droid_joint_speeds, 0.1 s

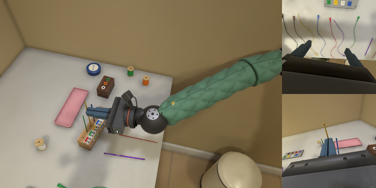R joints -50 106 43 126 3 -37 98, 788 -388 152, 97 18 -17, 18 -98 0, 2. L joints 103 26 -85 106 104 -97 81, 680 -41 184, 0 0 -100, 0 -100 0, 110. Torso joints 461. Camera 539 -90 753, 17 -58 -80, -93 -37 7

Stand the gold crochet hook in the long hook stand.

[-0.01, 0.02, -0.08, 0.00, -0.16, -0.02, 0.15, 1.00, 0.00, 0.00, 0.00, 0.00, 0.00, 0.00, 0.00, 0.00, -0.002]
